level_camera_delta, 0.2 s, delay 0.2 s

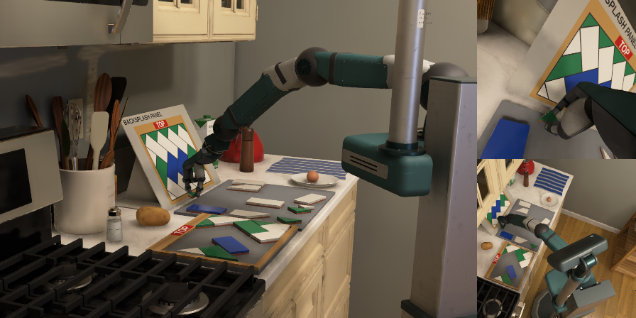R -119 493 1895, 0 100 0, -73 0 68, 7, tips 15 32 124, 16 63 125, 7 44 65. Base. Camera 540, 1 20 98, 100 -3 0

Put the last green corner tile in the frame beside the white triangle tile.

R499489487500498500493t500505499i501495499m500500501 B500500500
